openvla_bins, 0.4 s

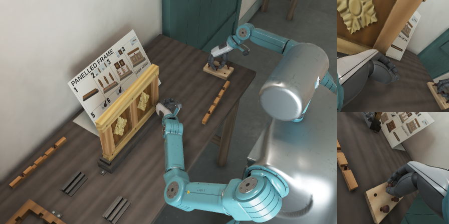R 232 -216 1767, 0 65 76, -100 -3 3, 11, tips 15 35 124, 24 60 125, 6 61 125. L 23 -45 1592, 50 -41 76, 87 21 -46, 2, tips 15 -37 125, 21 -56 125, 5 -53 125. Base. Camera 1239, 0 -65 -76

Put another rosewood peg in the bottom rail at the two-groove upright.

128 128 128 128 128 128 0 128 133 126 127 125 127 128 126 127 128 128 128 128 128 128 17 128 128 128 128 128 128 128 125 127 128 128 128
